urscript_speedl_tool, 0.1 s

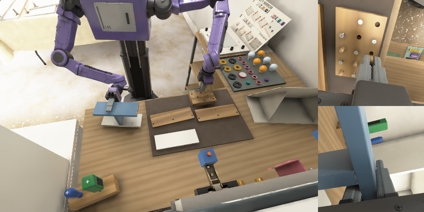R -265 659 417, -8 0 -100, -5 -100 0, 20. L 255 711 611, 1 100 -1, -17 1 99, 6. Base. Camera 799, -1 83 56, 100 2 0

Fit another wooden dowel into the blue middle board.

speedl(in_tool([0.022, 0.082, 0.002, 0.03, 0.00, 0.88]), a=5) # right
rq_move(255) # right
speedl(in_tool([0.127, -0.024, -0.195, 0.00, 0.00, 0.00]), a=5) # left
rq_move(255) # left
set_base([0.000, 0.000, 0.00])
